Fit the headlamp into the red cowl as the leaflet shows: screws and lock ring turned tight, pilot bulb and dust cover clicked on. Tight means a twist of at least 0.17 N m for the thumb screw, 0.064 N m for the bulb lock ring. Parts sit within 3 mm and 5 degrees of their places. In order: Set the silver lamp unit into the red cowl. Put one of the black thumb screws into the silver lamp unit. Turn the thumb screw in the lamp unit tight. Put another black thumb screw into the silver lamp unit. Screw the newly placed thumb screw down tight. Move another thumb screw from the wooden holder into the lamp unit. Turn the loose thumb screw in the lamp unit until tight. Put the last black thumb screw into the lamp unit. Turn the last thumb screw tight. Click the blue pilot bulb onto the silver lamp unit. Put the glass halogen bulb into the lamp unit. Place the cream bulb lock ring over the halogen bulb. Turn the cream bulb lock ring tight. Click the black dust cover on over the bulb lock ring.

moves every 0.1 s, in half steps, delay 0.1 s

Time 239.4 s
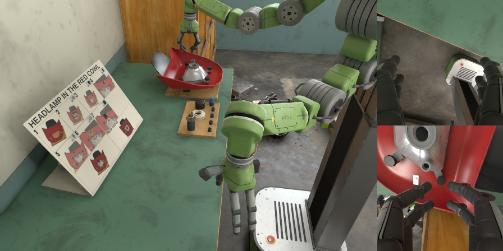C538 R494653598492600501400492494025t519479647i518521646m482520646r482481646e564609559 L521655364500600500481500598126t518574647i518426647m482426647r482574647e581611410

R539496369506440513500
R541502370509440512500
R540502372511440512500
R540502372511442512500
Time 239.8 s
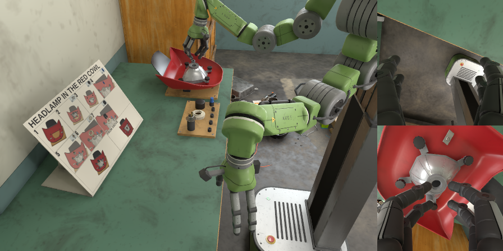C538 R501651572481598502413484453026t519479647i518521647m482521647r482480646e577623544 L522655364500600500481500598126t518574647i518426647m482426647r482574647e581611410

R541502370511442512500
R543502371513442513500
R542504373516442512500
R539514376518444513500
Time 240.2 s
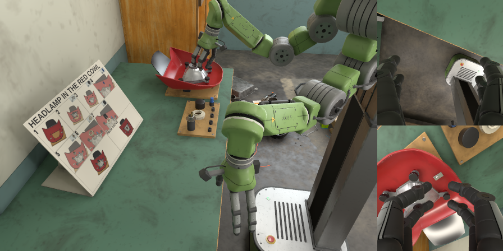C538 R509651545471596502441484421026t519479647i518521647m482521647r482480646e591631531 L521655364500600500481500598126t518574647i518426647m482426647r482574647e581611410

R536528386519446514500
R525554422519450512500
R515576460515456510500
R507574488512466507500
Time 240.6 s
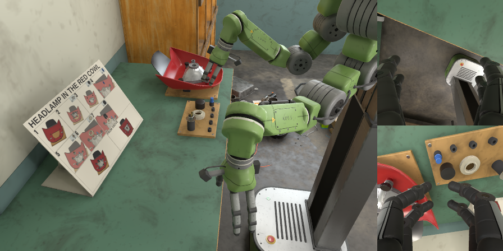C538 R515657522462592503476493403026t519479647i518521647m482521647r482480646e606637525 L522656364500600500481500598126t518574647i518426647m482426647r482574647e581611410

R503558499509476508500
R502532501
R503512502501496503500
hold
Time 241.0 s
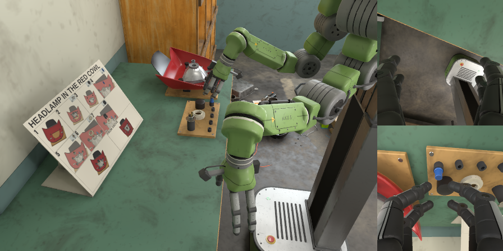C538 R515669521457590502494500400026t519479647i518521647m482521647r482480646e614640525 L521655364500600500481500598126t518574647i518426647m482426647r482574647e581611410

hold
hold
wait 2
R502500504
hold
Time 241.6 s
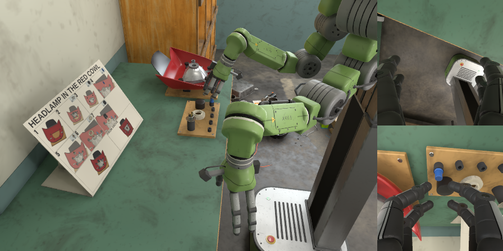C538 R515669521457590502495499400026t519479647i518521647m482521647r482480646e614640525 L521656364500600500481500598126t518574647i518426647m482426647r482574647e581611410

hold
hold
R501514503501500498500
R501530503
R501534503
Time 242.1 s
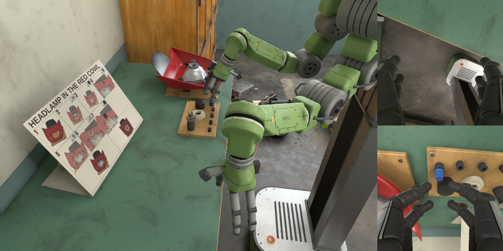C538 R515670521458591502495500400026t519479647i518521647m482521647r482480646e614640525 L521656364500600500481500598126t518574647i518426647m482426647r482574647e581611410

R502526501
R503514502
hold
hold
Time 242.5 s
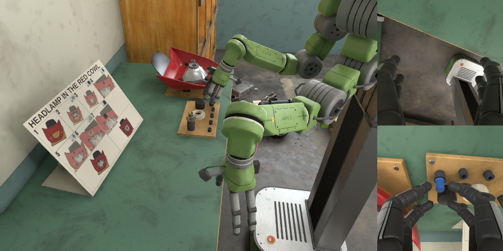C538 R515676521458591502495500400026t519479647i518521647m482521647r482480646e615641525 L521656364500600500481500598126t518574647i518426647m482426647r482574647e581611410

Rt500503500i500497500m500497500r500502501
Rt500505500i500495500m500495500r500504501
Rt500505500i500495500m500495500
Rt500505500i500494500m500495500r500506500
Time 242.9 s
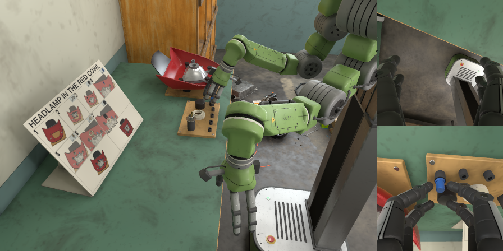C538 R515676521458591502495500400019t519483647i518518647m482518647r482482647e615641525 L521656364500600500481500598126t518574647i518426647m482426647r482574647e581611410

Rt500505500i500494500m500495500r500506500
Rt500505500i500494500m500495500r500506500
Rt500501500i500497500m500495500r500506500
Ri500499500m500495500r500506500
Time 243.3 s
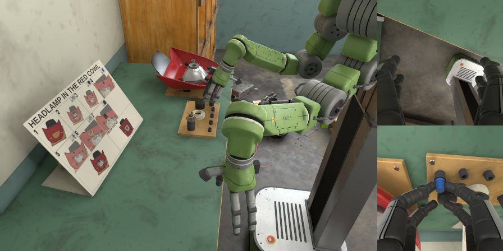C538 R515676521458591502495500400011t519487647i518514648m482512647r482488647e615641525 L521656364500600500481500598126t518574647i518426647m482426647r482574647e581611410

R502500501i500499499m500495500r500507499
Rt500500499m500495500
Rt500509497i500487495m500490496r500511495
Rt500525487i500465480m500469479r500531479
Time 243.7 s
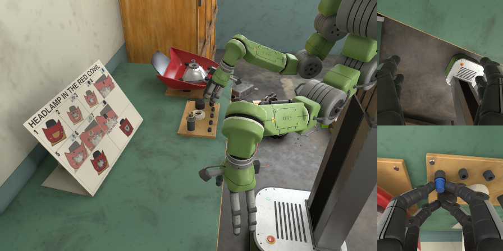C538 R515676521458591502495500400012t519486647i518514647m482508647r482494647e615641525 L521656364500600500481500598126t518574647i518426647m482426647r482574647e581611410

Rt500537475i500450460m500455459r500546458
Rt500539471i500448453m500452453r500548452
Ri500448453r500547453
Rm500453455r500547454
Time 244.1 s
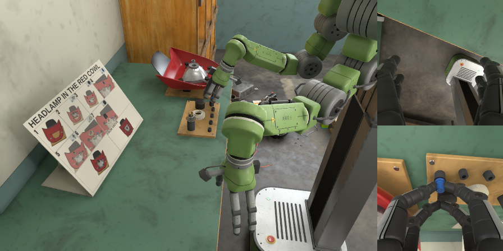C538 R515676521458591502495500400006t519490645i518512646m482505645r482496645e615641525 L521656364500600500481500598126t518574647i518426647m482426647r482574647e581611410

Rt500537473
hold
hold
R502478501
R502452501
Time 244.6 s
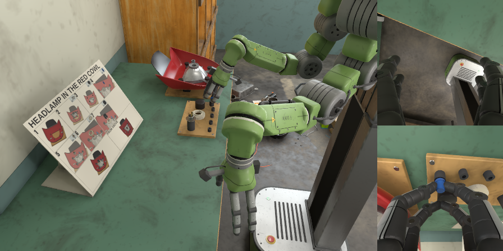C538 R515676521458591502495500400006t519490645i518512646m482505645r482496645e615641525 L521656364500600500481500598126t518574647i518426647m482426647r482574647e581611410

R502422501
R501404506
R493402531
R483416562
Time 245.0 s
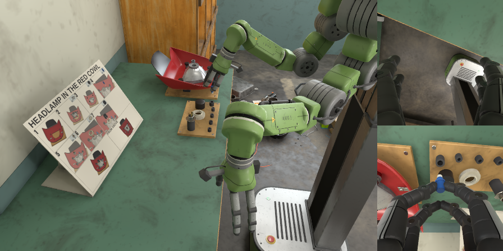C538 R515659522457590502495500400006t519490645i518512646m482505645r482496645e611639525 L521656364500600500481500598126t518574647i518426647m482426647r482574647e581611410

R473444592501502498500
R469472610
R468490619
R468494619502502501500
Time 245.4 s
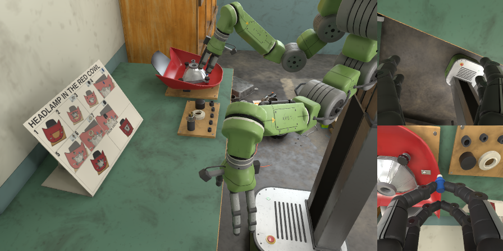C538 R509650541458591503494500400006t519490645i518512646m482505645r482496645e601634528 L521656364500600500481500598126t518574647i518426647m482426647r482574647e581611410

R469498617
R469498617502502501500
R470498616
R470498613502504501500
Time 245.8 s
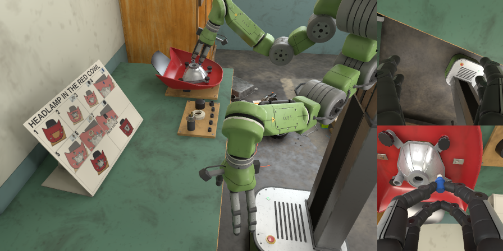C538 R502649566458591503493500400006t519490645i518512646m482505645r482496645e592631537 L521655364500600500481500598126t518574647i518426647m482426647r482574647e581611410

R473500601
R477500587
R483506565
R490512543
